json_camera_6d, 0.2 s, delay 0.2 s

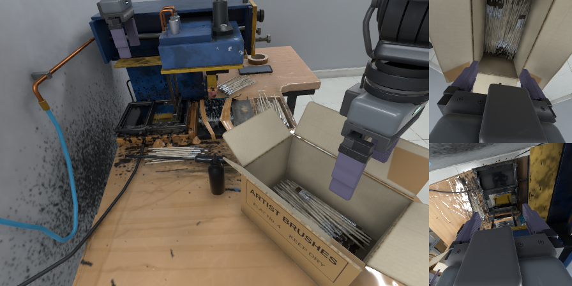R -241 -274 652, 7 76 65, -2 -65 76, 94. L 211 37 329, 9 78 62, 78 -44 44, 94. Camera 474, -7 -76 -65
{"right": {"position": [-0.241, -0.274, 0.652], "rotation": [-0.998, 0.063, 0.027, -0.020, -0.648, 0.761], "gripper": 0.094}, "left": {"position": [0.211, 0.037, 0.329], "rotation": [-0.614, -0.450, 0.649, 0.784, -0.442, 0.435], "gripper": 0.094}}

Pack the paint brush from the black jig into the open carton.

{"done": true}
